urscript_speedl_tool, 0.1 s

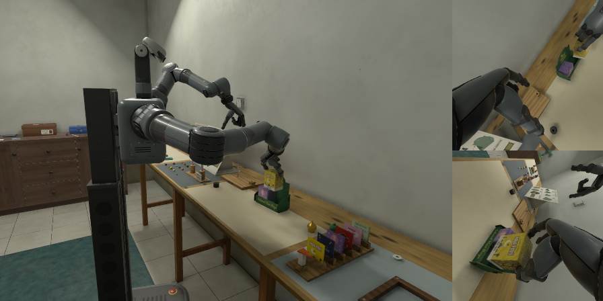R 217 329 1101, 44 85 29, -47 -6 88, 39, tips 18 10 121, 27 87 122, 6 45 63, -14 43 57. L 39 182 1346, -21 98 -3, -97 -21 -15, 60, tips 17 6 124, 28 -98 125, 6 -44 74, -13 -40 66. Base. Camera 518, 0 21 98, 100 -2 0

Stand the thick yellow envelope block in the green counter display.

speedl(in_tool([-0.031, 0.026, 0.078, -0.07, 0.04, -0.11]), a=5) # right
rq_move(191) # right
set_thumb([0.000, 0.000, 0.000]) # right
set_index([0.000, 0.000, 0.000]) # right
set_middle([0.000, 0.000, 0.000]) # right
set_ring([0.000, 0.000, 0.000]) # right
speedl(in_tool([0.000, 0.000, 0.000, 0.00, 0.00, 0.00]), a=5) # left
rq_move(94) # left
set_thumb([0.000, 0.000, 0.000]) # left
set_index([0.000, 0.000, 0.000]) # left
set_middle([0.000, 0.000, 0.000]) # left
set_ring([0.000, 0.000, 0.000]) # left
set_base([0.000, 0.000, 0.00])
